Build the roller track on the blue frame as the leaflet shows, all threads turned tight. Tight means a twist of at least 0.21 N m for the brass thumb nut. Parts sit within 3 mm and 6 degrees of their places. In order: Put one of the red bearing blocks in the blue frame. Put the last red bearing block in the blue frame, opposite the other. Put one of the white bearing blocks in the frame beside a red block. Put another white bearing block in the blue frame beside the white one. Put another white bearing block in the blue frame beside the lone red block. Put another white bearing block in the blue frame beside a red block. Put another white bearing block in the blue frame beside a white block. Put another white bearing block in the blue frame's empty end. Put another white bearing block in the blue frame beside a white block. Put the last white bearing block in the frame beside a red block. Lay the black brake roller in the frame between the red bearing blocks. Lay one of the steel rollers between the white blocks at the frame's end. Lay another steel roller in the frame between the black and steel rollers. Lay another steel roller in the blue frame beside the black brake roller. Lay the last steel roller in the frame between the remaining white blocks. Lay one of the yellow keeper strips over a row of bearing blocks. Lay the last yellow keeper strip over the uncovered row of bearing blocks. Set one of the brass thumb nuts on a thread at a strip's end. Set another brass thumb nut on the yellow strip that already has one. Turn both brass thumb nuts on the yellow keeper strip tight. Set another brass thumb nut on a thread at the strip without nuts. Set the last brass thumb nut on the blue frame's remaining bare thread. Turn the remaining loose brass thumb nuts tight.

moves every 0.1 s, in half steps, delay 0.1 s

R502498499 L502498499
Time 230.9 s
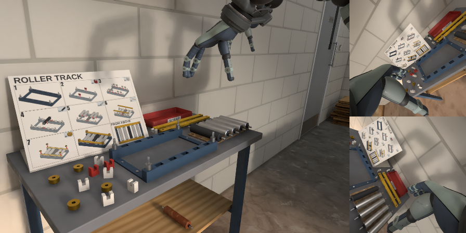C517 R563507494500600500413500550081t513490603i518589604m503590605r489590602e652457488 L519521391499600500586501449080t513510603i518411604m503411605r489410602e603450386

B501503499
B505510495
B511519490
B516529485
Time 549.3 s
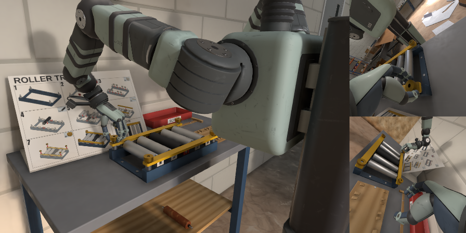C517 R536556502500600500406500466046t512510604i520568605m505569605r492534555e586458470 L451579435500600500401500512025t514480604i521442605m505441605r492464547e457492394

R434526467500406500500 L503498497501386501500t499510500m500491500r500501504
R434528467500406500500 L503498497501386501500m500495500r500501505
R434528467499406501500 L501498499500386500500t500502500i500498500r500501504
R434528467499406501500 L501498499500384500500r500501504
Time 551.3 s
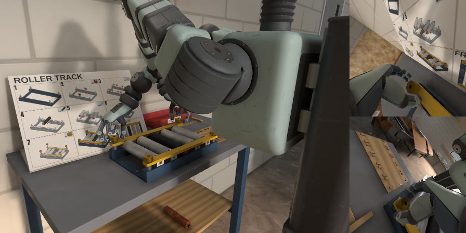C517 R505579488500600500587500451046t512510604i520568605m505569605r492534555e529499469 L451579435500600500571500570046t513490604i520431605m506432605r492466555e479485410

L503500497500384500500e530562544
L504498499499386501500e527562535
L503498500500386500500e507558524
L501498499500386500500e480548506
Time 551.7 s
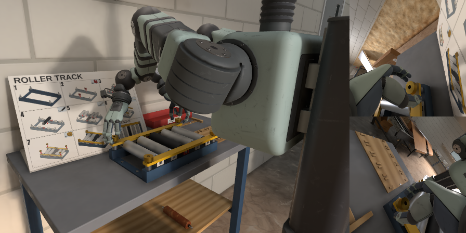C517 R505579488500600500587500451046t512510604i520568605m505569605r492534555e529499469 L451579435500600500495500600046t513490604i520431605m506432605r492466555e483496416

L501498496500386500500
L501500493500386500500e429524469
L503502494501388499500e408510445
L501498496500420500500e424504449
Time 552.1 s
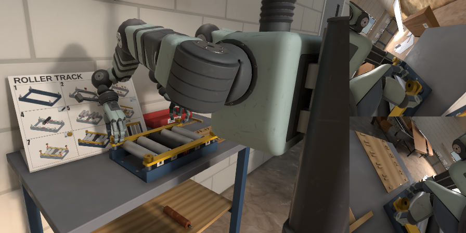C517 R505579488500600500587500451046t512510604i520568605m505569605r492534555e529499469 L451579435500600500429500571046t513490604i520431605m506432605r492466555e475501413

L503498494500464500500
L506496497500492500500
hold
hold
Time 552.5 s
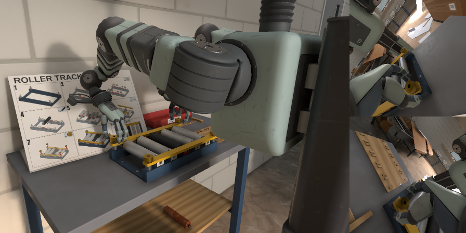C517 R505579488500600500587500451046t512510604i520568605m505569605r492534555e529499469 L451579435500600500413500550046t513490604i520431605m506432605r492466555e465501406

hold
L501500496
hold
R506500497 L504502496
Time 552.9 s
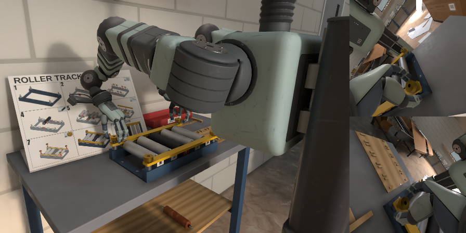C517 R504579488500600500587500451046t512510604i520568605m505569605r492534555e529499469 L451579435500600500413500550046t513490604i520431605m506432605r492466555e465501406

hold
R504498499 L504500496
hold
hold
hold
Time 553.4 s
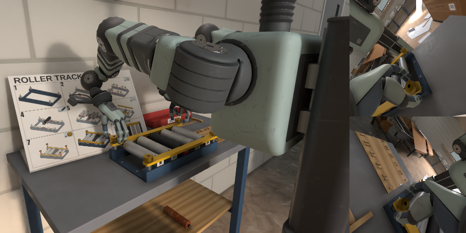C517 R505579488500600500587500451046t512510604i520568605m505569605r492534555e529499469 L451579435500600500413500550046t513490604i520431605m506432605r492466555e464501406

Le507512510
Le513518516
Rt501504500i500497500m500497500 Lt500496500i500503500m500502500
R500498497500502500500t501507500i500493500m500494500 L504496499500502500500t500493500i500506500m500506500e513510513
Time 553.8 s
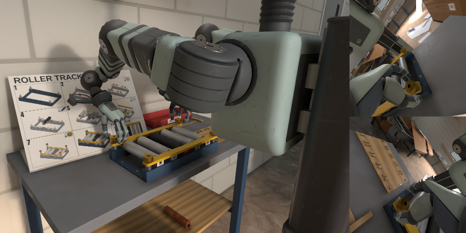C517 R505579488500600500587500451045t512510604i520568605m505568605r492534555e529499469 L451579435500600500413500550045t513489604i520432605m506432605r492466555e466503407

R499496496500504500500t500510500i500490500m500491500 L504496496500504500500t500490500i500510500m500509500e511508511
R500498494500504500500t500511500i500489500m500489500 L504496496500506500500t500489500i500511500m500511500e508504509
R501498496500504500500t500510500m500490500 Lt500493500e507504507
R503500497500506500500t501506499i499497500m500497499 L503498497500504500500t500494499i499504499m500503499r500500499
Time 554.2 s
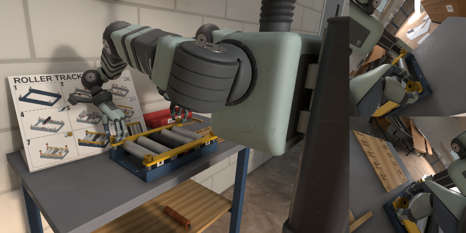C517 R504578487500600500586500449025t513520604i520557605m505558605r492534555e529499470 L451579435500600500415500553025t513480604i520442605m506442605r492466555e467503409

R504500499500508500500t502517495i498493498m500493497r500500498 L503500497500508500500t501482495i499508498m499508497r500500498
R504500499500512500500t503528488i498487495m499488494 L504500496500512500500t503469487i498514495m499514494r500500497
R504498499501532501500t504531486i498485494m499486493r500500497 L504500496500532500500t504467484i498516494m499516493
R504498496501572501500t505531485i498484494m499486493 L506498497501572501500t503466483i498517493m500518492r500500498
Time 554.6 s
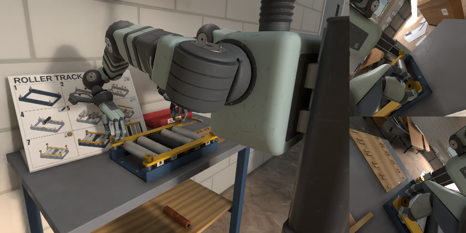C517 R504578488500600500579500438019t512524603i520556605m505555604r492534553e532498472 L451579435501600500422501563017t514475604i520446604m505444604r492466553e470502411

R507498496500606500500t505533484i498481493m500484493r500500498 L506498497501606501500m500518492r500500498
R507498496500620500500i498480493m500484493r500500498 L506498494500620500500t503467484r500500498
R504498496500624500500r500500498 L504498493500624500500t502469485i497515495m498517493r500500498
R503498494500624500500t508531486i496484495m499484494r500500498 L504500493501624499500t502471487i497513496m498515494r500500498e551450503
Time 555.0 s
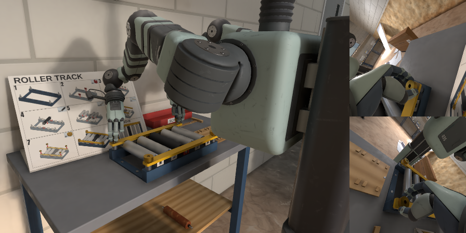C517 R504579488500600500509500400017t508524603i522553604m506555604r492534551e544490481 L451579435500600500492500600017t514476604i521447604m506445604r492466551e484493415

R501498493500624500500t509528488i496487496m499486495r500500498 L503500492500624497500t501474489i497511497m499512495r500500498e518456487
R500498494501622499500t509525490i496489496m499488495r500501498 L503500492499624499500t500477491i498510497m499510496r500499498e484460473
R500498494501622499500t508522492i498490496m499490496 L501500493500624500500t498479492i498509497m500509497e479452465
R500498494501624499500t507519494i498491497m499491497r500501499 L500500492500624500500t497481493i499508497m500508497
